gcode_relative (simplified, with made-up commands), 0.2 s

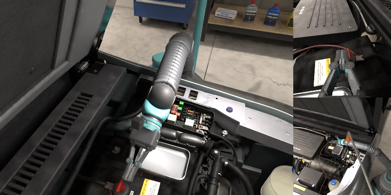R 681 -593 863, 57 -70 -44, -78 -63 0, 0. Camera 983 -689 1437, -65 32 -69, 44 90 0

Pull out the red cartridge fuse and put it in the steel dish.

G91 G1 X-14.0 Y41.2 Z15.4 A1.4 B1.2 C0.9 S0.0
